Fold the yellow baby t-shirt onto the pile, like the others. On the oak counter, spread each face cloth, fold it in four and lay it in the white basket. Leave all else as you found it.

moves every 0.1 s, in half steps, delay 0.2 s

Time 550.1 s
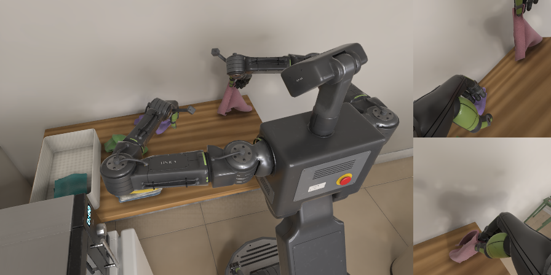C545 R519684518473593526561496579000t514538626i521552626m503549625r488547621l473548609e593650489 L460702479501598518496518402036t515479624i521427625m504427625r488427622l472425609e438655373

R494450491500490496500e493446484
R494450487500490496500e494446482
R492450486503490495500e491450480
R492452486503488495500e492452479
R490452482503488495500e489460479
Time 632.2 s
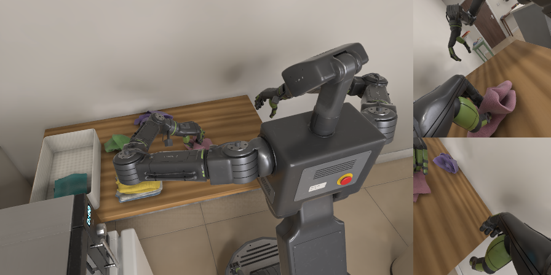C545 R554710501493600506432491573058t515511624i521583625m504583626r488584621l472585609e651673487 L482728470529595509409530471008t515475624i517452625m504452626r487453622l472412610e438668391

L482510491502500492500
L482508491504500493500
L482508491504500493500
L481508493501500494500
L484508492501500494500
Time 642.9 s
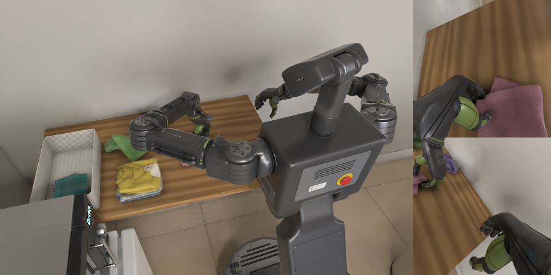C545 R554710501493600506432491573058t515511624i521583625m504583626r488584621l472585609e651673487 L482735482469591471433458439025t515474624i521433625m504435625r487435622l472432609e445661418

L503498502t500496500i500505500m500505500r500505500l500505500
Lt500496500i500505500m500505500r500505500l500505500
L503498499t500495500i500505500m500505500r500506500l500505500
Lt500495500i500505500m500506500r500506500l501505500
L503496499t500494500i500506500m500506500r500506500l501505500
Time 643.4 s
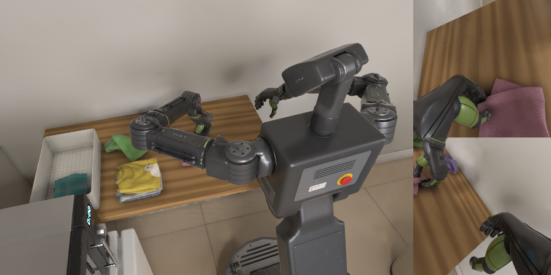C545 R554710501493600506432491573058t515511624i521583625m504583626r488584621l472585609e651673487 L482734482469591471433458439014t515470624i521439625m504442626r487442622l472440609e446661418

Lt500493500i500506500m500507499r500506500l500505500
Lt500492499i500507499m500507499l500505500
Lt500491499i500507499l500504500e503494507
L501496498t500494499i500505499m500503499
Lt500485496i499507498m501505498
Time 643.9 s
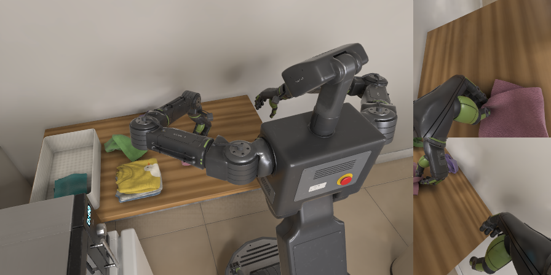C545 R554710501493600506432491573058t515511624i521583625m504583626r488584621l472585609e651673487 L483734483469591471433458439003t515466626i521446626m504450627r487452622l472449609e446661419

Lt501477492i499511496m501507496
Lt502472489i498514494m501509495
hold
hold
hold
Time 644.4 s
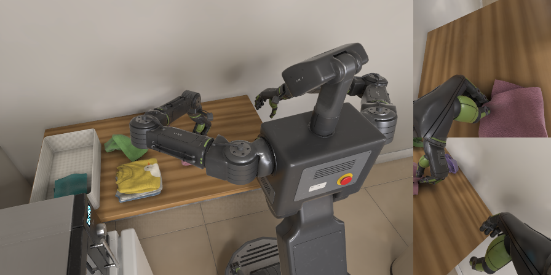C545 R554710501493600506432491573058t515511624i521583625m504583626r488584621l472585609e651673487 L483734483469591471433458439000t515464626i520448626m503452626r487452622l472451609e446660419

R489500491502494501500t500506500i500495500m500495500r500495500l500495500 L501490498504500498500
R477502481502488504500 L500480496507498493500
R470502477502486504500t500505500i500495500m500495500r500495500l500495500 L497476493508498491500t503474490
R470502477502486504500t500504500i500495500m500495500r500495500l500496500 L497476493508500491500
R470504479502488504500t500499500i500499500m500499500 L496476495510500492500
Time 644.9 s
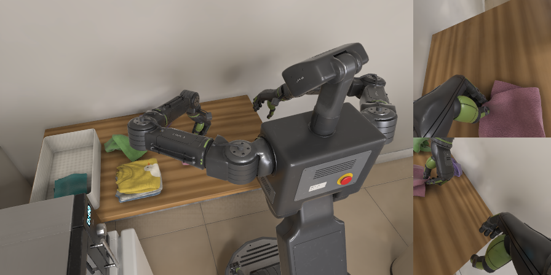C545 R551711499491599507428489569049t515515624i521579625m504579626r488579621l472580609e650674487 L483732482472593474432462437000t515463625i519448626m503452626r487452622l472451609e445660417

R472504481502488504500t500505500i500497500m500498500r500497500 L497478493510498492500
R472504481504486505500t500502500m500498500e481504505 L497478493508498491500
R473504479504486505500t500507499i500495499m500497499e481502505 L497480493508500491500
R475506480502488504500t500499500i500499500m500499500 L495480492508500491500
R473506479502488504500t500499500 L495480492508498491500
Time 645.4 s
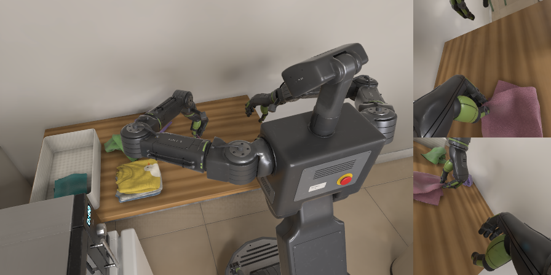C545 R542712494487599509420484558040t515519624i521574625m504575626r488575622l472577609e644676488 L482726481481596482430473434000t514463625i519447626m503452626r487452622l472451609e442659409

R472506481504486505500 L495482492508498491500
R474506482504486505500 L496482491508498491500
R475508480502486504500 L495480492510498492500
R475508480502488504500 L492482490509498494500
R472506481501488506500 L493484489508498491500
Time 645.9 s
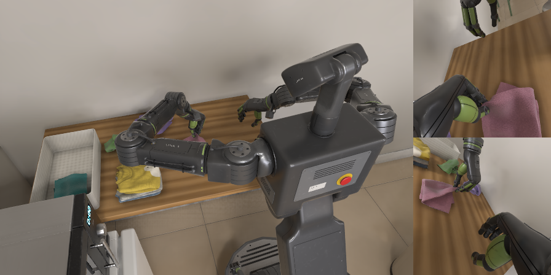C545 R534714489483598510414480547040t515519624i521574625m504574626r488575621l472577609e639679489 L480721480490599490429485431000t514463625i519447626m503452626r487452622l472451609e439659401

R474506482501488506500 L492482490508498491500
R474508482503488507500 L490482489510498492500
R477510481503488507500 L490484489510498492500
R475510480501488506500 L491484488508498491500
R474510482501488506500 L491484488508498491500
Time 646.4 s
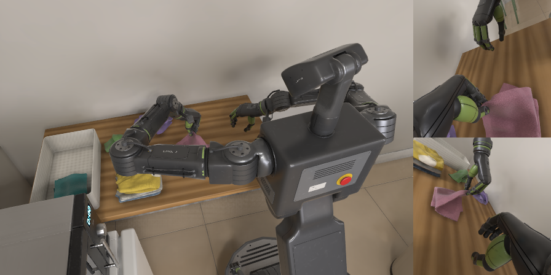C545 R525717484477597509410475537040t515519624i521574625m504574626r488575622l472577609e634683489 L477717478498600498430497429000t514463625i519447626m503452626r487452622l472451609e438659392

R475512483503488507500e484508499 L488486488509498494500
R475512483502488508500 L487486487509496494500
R475512483501490506500 L487484487508496491500
R475512480501488506500 L488484485508498491500
R474512482503488507500 L488486485510498492500m502507496
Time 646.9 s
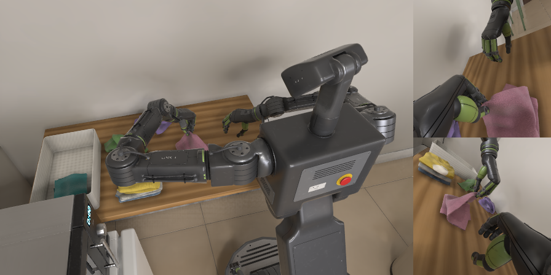C545 R517721479471595508408470526040t515519624i521574625m504574626r488575622l472577609e629686489 L473714475505600506432508427000t514462625i519447626m503452626r487452622l472451609e437659384

R477512484501490506500 L490488487508498491500
R487508490500494504500 L494492491
hold
hold
hold
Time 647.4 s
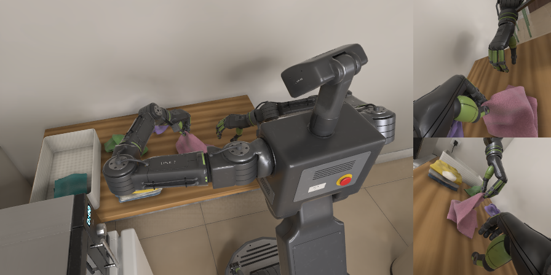C545 R511724475466594506408465518040t515519624i521574625m504574626r488575621l472577609e625689488 L470711472512599512434517427000t515462625i519447626m503451626r487452622l472451609e437659377

L503498499502500501500
hold
R494498499499498497500t500502500i500498500m500499500r500497500l500497500 L502498497
R479498499500498493500t501508499i500495499m500497499
R471500501496498491500t500503500i500498500m500498500r500498500
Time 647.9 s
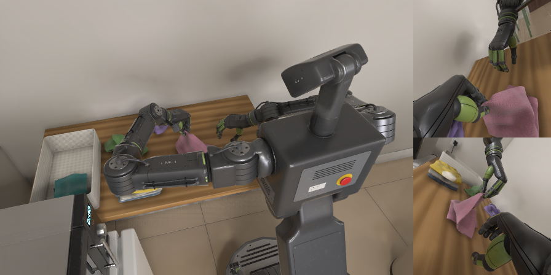C545 R511724475466594506408466518040t515519624i521574625m504574626r488574621l472577609e625689488 L470711473512598513434517427000t515462625i519447626m503451626r487452622l472451609e437659377

R469502500495496490500t500509499i500495499m500496499
R472502499497496489500t499498501i500501500m500499500
R474502500497496489500
R477506500496496491500
R477506500496498491500t500498500e461476502
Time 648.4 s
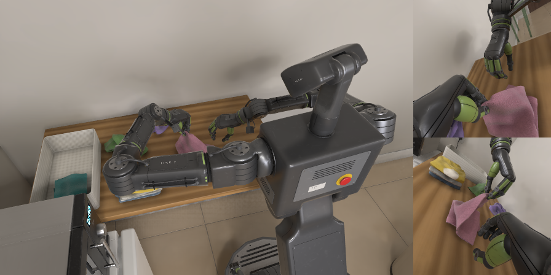C545 R503725475475597502404475516030t515525624i521569625m504570625r488572621l472574609e615684489 L470711473512598513434517427000t515462625i519447626m503451626r487452622l472451609e437659376

R479508499496498491500e462478500
R481508500496496491500e464486497
R481510500497496489500
R484510499497496489500
R488510497498498492500
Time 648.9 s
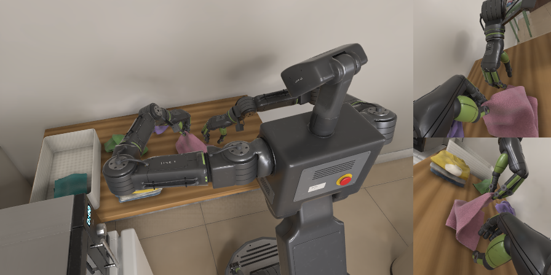C545 R497728476485599498402485513034t515522624i521571625m504571625r488572621l472574609e604679489 L470711473512598513434517427000t515462625i519447626m503451626r487452622l472451609e437659376

R489512498
R491518499498500499500
R492522498
R495518497
hold
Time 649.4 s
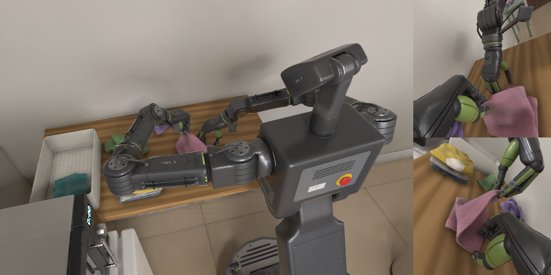C545 R493732476491599495401491512034t515522624i521571625m504571625r488572621l472574609e598679488 L470711472512598513434517427000t515462625i519447626m503451626r487452622l472451609e437659376

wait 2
Ri500501501
hold
R503502499
R504506498
R504508498
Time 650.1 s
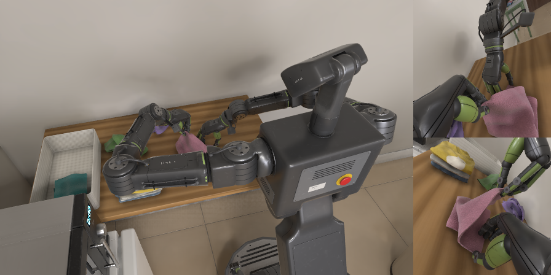C545 R492734475490599496401491512034t515522624i521571626m504571625r488572621l472574609e597681487 L470711472512598513434517427000t515462625i519447626m503451626r487452622l472451609e437659376

R503510499
Rm500501500
hold
hold
Rt501504500i500494499m500496500r500495500l500495500
hold
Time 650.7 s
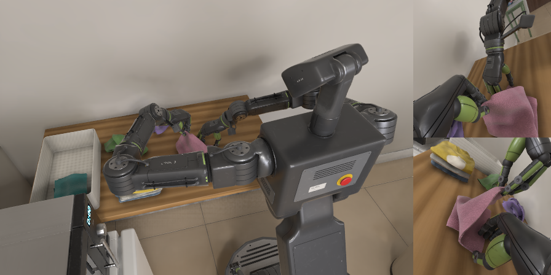C545 R492735475490599496401490512034t515522624i521571626m504571625r488572621l472574609e597681487 L471711472512598513434517427000t515462625i519447626m503451626r487452622l472451609e437659376

R504508498501500498500t500504500i500494500m500496500r500495500l501495500
Rt500503500m500496500r500495500l501495500
Rt500503500i500495500m500496500r500495500l500495500
Rt500503500i500493499m500496500r500495500l500495500
Rt500504500m500496500r500495500l500495500
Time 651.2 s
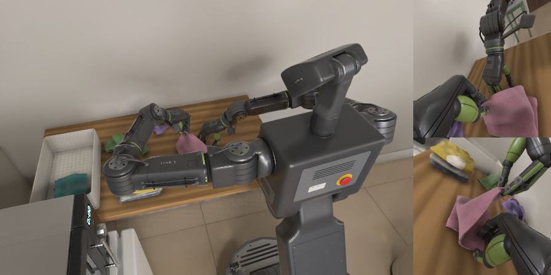C545 R492735475490599496401490512025t515527624i521567626m504567625r488566622l473568609e597681487 L470711472512598513434517427000t515462625i519447626m503451626r487452622l472451609e437659376

Rt500504500i500499499m500496500r500495500l500495500
Rt500504500m500496500r500495500l500495500
Rt500504500m500496500r500495500l500495500
Rt500504500i500501500m500496500r500495500l500495500
Rt499504500i500502500m500495500r500495500l500495500
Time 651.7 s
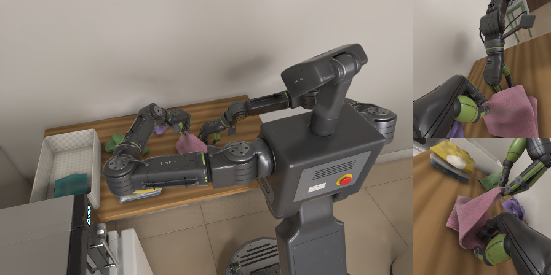C545 R492735475490599496401490512017t515531624i521565625m504561625r488557622l472560609e597681487 L470711472512598513434517427000t515462625i519447626m503451626r487452622l472451609e437659376

Rt499504500m500495500r500495500l500495500
Rt499504500i500502501m500495500r500495500l500495500
Rt500504500i500503501m500499499r500496500l501496500
Rt500504500m500500499
Rt500505500
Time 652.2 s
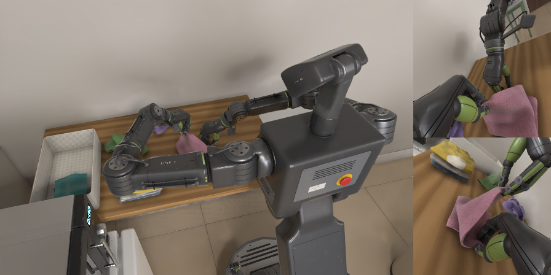C545 R492735475490599496401490512009t515537624i521565624m504557626r488550622l472552609e597681487 L470711472512598513434517427000t515462625i519447626m503451626r487452622l472451609e437659376

Rt500505500l500499500
Rt500505500
Rt500505500m500499500
Rt500505498i500500501r500509500l499505500
Rt501511495i500496499m500496498r500510500l500510500
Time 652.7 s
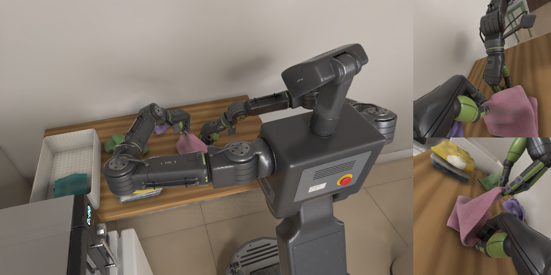C545 R492735475490599496401490512005t515543625i521566625m504559626r488547622l473549609e597681487 L471711472512598513434517427000t515462625i519447626m503451626r487452622l472451609e437659376

Rt502520492i500490498m500492497r500506500l500507500
Rt502522492i500489497m500491497
hold
hold
Rr500499500
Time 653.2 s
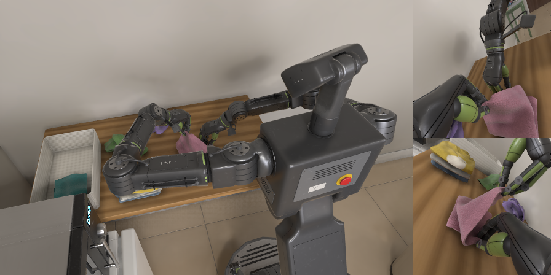C545 R492735475490599496401490512001t515546625i521565625m504559626r488555622l472557609e597681487 L470711472512598513434517427000t515462625i519447626m503451626r487452622l472451609e437659376

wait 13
R509490501498502499500 L503486499500498500500
R512472503498506499500 L503474499500496500500
R512458503499508502500t502521491i499489497m501490496 L503468499500496500500
R513452501499508502500m501489496 L504468498500496500500
R516454501499506502500e510474511 L503468499500494500500
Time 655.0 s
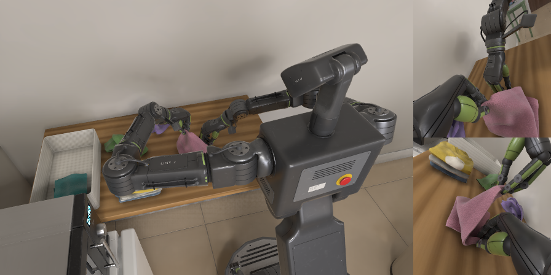C545 R493733476490599495401491514001t515546625i521564625m504560627r488554622l472557609e598680487 L470709473512598513435517426000t515462625i519447626m503451626r487452622l472451609e437659376

R515456502499506502500l500499500 L502470501500494500500
R514456504499508502500 L502472501500494500500
R514456504499510502500 L503470499500494500500
R517458506499510502500 L504468500498492499500
R516458508499510502500 L505470503498490499500
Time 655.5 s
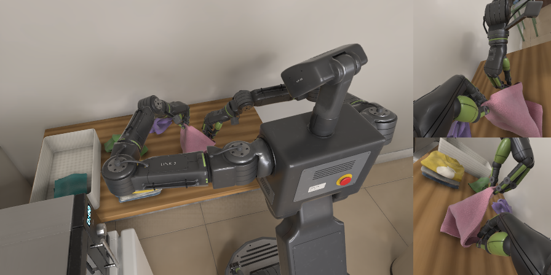C545 R496722477488599495403489520001t514546625i521564625m504560627r488554622l472556609e602675490 L470702473511598513438517423000t515462625i519447626m503451626r487452622l472451609e437658375

R517458510499512502500 L504470505498490499500
R518456513499512502500 L504468505498490499500
R518458513500512500500 L506470506498490499500
R517458515502512501500 L507470507498490499500
R517460515501512503500e513476506 L507470507498490499500
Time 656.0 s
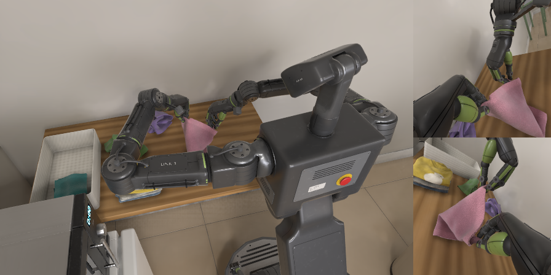C545 R500710480486599495406488531001t514546625i521564625m504560627r488554622l472556609e606670492 L471693474511599513446517417000t514462625i519447626m503451626r487452622l472451609e437656375

R518460516499510502500 L509470508499490497500
R518460516499510502500 L510470511499490497500
R519462519499512502500 L508472510498490499500e501488514
R519462519499512502500 L508474510498490499500
R519464519499512502500 L510474511498490499500
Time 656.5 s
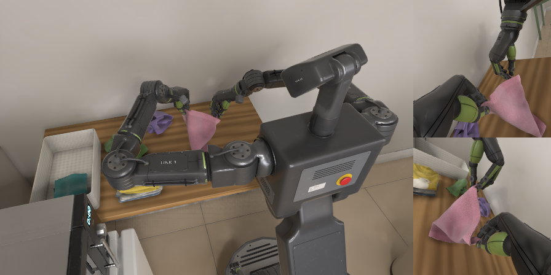C545 R505699484484599497410487541001t514546625i521564625m504560627r488554622l472556609e610664493 L472685477512598512455517412000t514462625i519447626m503451626r487452622l472451609e437655378

R521466520499512502500 L510476511498490499500
R522466518499514502500 L508478510499488497500
R522466518500514500500 L509480512499486497500
R521466520500516500500 L509480512498486499500
R520466521499516502500 L509480515498486499500
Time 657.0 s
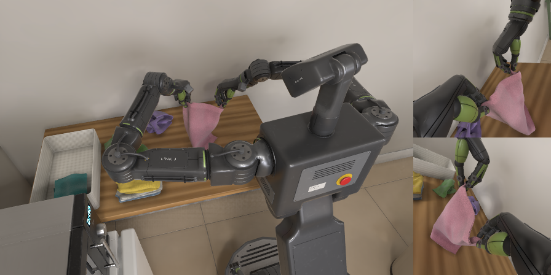C545 R509690490482598498416486552001t514546625i521563625m504560627r488554622l472556609e614659494 L474679480513598512464516408000t514462625i519447626m503451626r487452622l472451609e437653382

R521468523499516502500 L511482516499484497500
R525470525500516500500 L512482519501484498500
R525470525500516500500 L512482519501484498500
R525470525499516502500e514476499 L512484519498486499500
R525470525499516502500e514480499 L514484520498486499500
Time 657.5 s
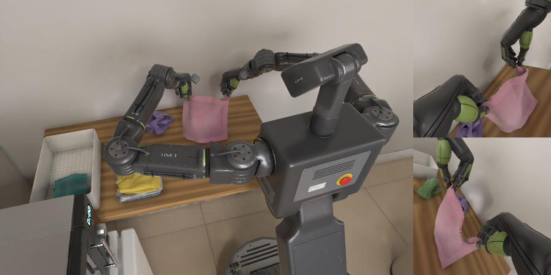C545 R515681497481598500425486564001t514546625i521563625m504560627r488554622l472556609e617655494 L476675485513598513478515404000t514462625i519447626m503451626r487452622l472451609e437651387

R525472527500516500500e510486499 L512484522499484497500
R525472527500516500500e510486499 L513486524499484497500
R525474527500516500500 L513486524499486497500
R525474527499516502500 L513486524500486500500
R526474530499516502500 L515488526500484500500
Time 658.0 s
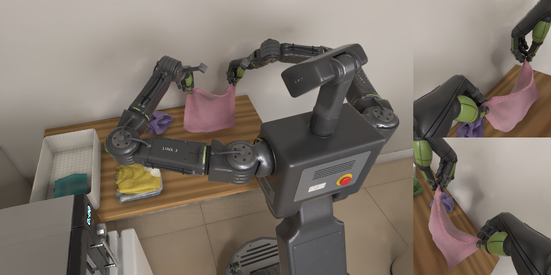C545 R521674504481598502435486575001t514546625i521563625m504560627r488554622l472556609e621650494 L479671491513598513492515401000t514462625i519447626m503451626r487452622l472451609e438648394

R525476527500514500500 L516488524499486497500
R517486515500508500500 L510492513499492497500
R507494504 L505496503500496500500
hold
hold
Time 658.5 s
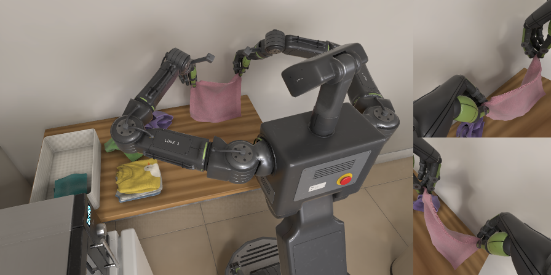C545 R526668512481598504446486583001t513546625i521563625m504560627r488554622l472556609e624647494 L481669498514598514504514401000t514462625i519447626m503451626r487452622l472451609e440646401

hold
hold
hold
hold
hold
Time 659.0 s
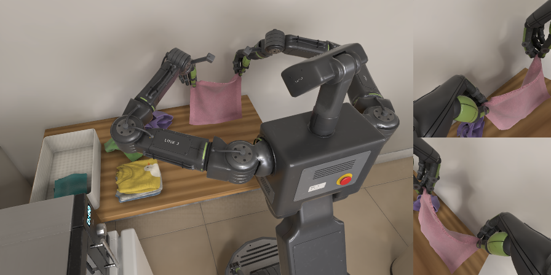C545 R526668512481598504446486583001t513546625i521563625m504560627r488554622l472556609e624647494 L481669498513598514505514401000t514462625i519447626m503450626r487452622l472451609e440646402

hold
hold
hold
hold
hold
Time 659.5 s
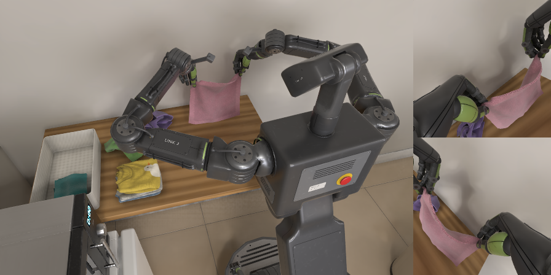C545 R526668512481598504446486583001t513546625i521563625m504560627r488554622l472556609e624647494 L481669498513598514505514401000t514462625i519447626m503451626r487452622l472451609e440646402

hold
hold
hold
hold
hold
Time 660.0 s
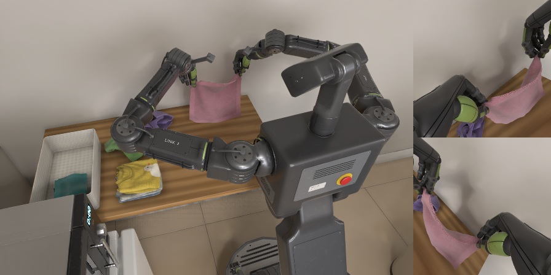C545 R526668512481598504446486583001t513546625i521563625m504560627r488554622l472556609e624647494 L481669498513598514505514401000t514462625i519447626m503450626r487452622l472451609e440646402

hold
hold
hold
hold
hold
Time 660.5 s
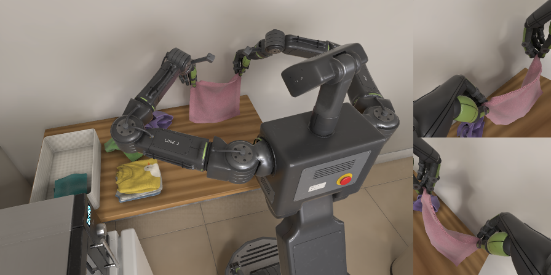C545 R526668512481598504446486583001t513546625i521563625m504560627r488554622l472556609e624647494 L481669498513598514505514401000t514462625i519447626m503450626r487452622l472451609e440646402

hold
hold
hold
hold
hold
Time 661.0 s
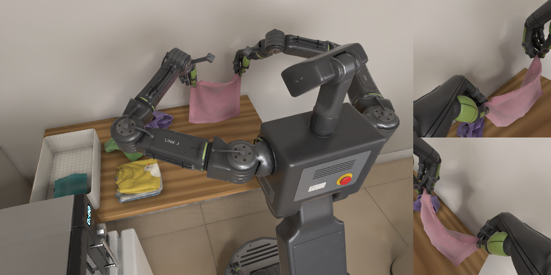C545 R526668512481598504446486583001t513546625i521563625m504560627r488554622l472556609e624647494 L481669498513598514505514401000t514462625i519447626m503450626r487452622l472451609e440646402

hold
hold
hold
hold
hold
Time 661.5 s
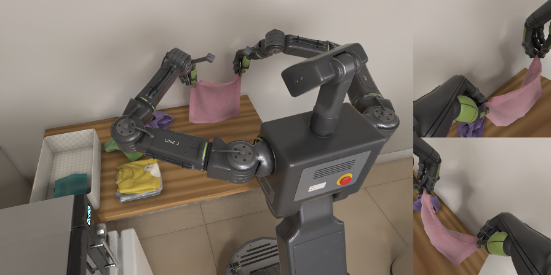C545 R526668512481598504446486583001t513546625i521563625m504560627r488554622l472556609e624647494 L481669498513598514505514401000t514462625i519447626m503450626r487452622l472451609e440646402

hold
hold
hold
hold
R504498521 L496498518e505492515
R504498543 L488498539
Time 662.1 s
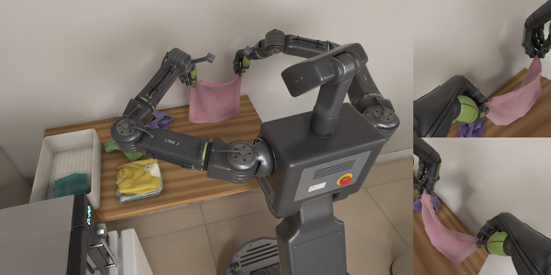C545 R526668512481598504446486583001t513546625i521563625m504560627r488554622l472556609e624647494 L481669498513598514505514401000t514462625i519447626m503450626r487452622l472451609e440646402

R503500549 L486500545
R502502546 L490502543
R501502540 L489500538
R498502534 L489500533
R495502532 L492504533
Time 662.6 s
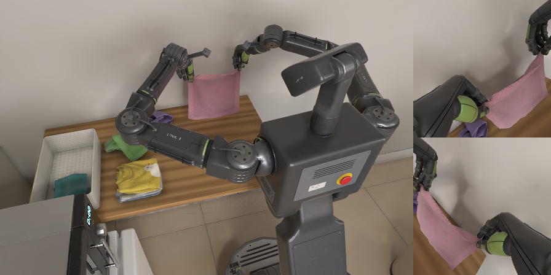C545 R526669523481598503446487583001t513546625i521563625m504560627r488554622l472556609e623648494 L478669509513598514505513401000t514462625i519447626m503451626r487453622l472451609e442645408

R495506532 L493510531
R497518528 L493520526
R496532521502502501500e494512501 L496530518502500501500
R500538504503500502500 L502536504504500500500
R506536490505500503500 L506536487506500501500
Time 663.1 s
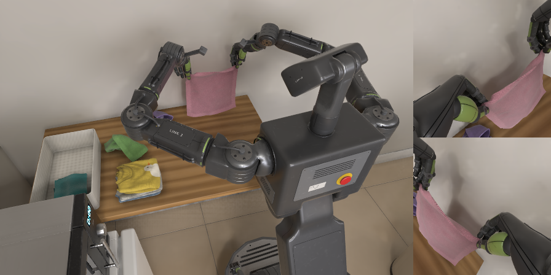C545 R524672532481598504446486583001t513546625i521563625m504560627r488554622l472556609e620650494 L475673517513598514505514401000t514462625i519447626m503450626r487453622l472451609e445646415

R510536480505500503500 L509536477506500501500
R510534476505498503500 L510534476507502500500e490512478
R511534474504498505500 L511532474
R512532472504498505500 L510528473504502500500
R512530470505496503500 L512530470504504500500
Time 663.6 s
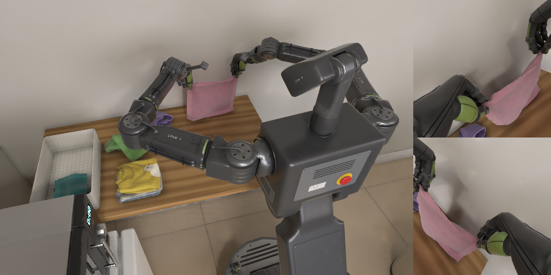C545 R525683529478597508446481582001t513546625i521563625m504560627r488554622l472556609e624656494 L476684514513597519504519402000t514462625i519447626m503450626r487453622l472451609e442650410

R513530468503496502500 L513528468506504499500
R514528466503496502500 L512528465506504499500
R514526466505498503500 L512526465504502500500
R514528466505498503500e521514496 L513528468504502500500
R514528469503496502500e519518495 L513528468504504500500
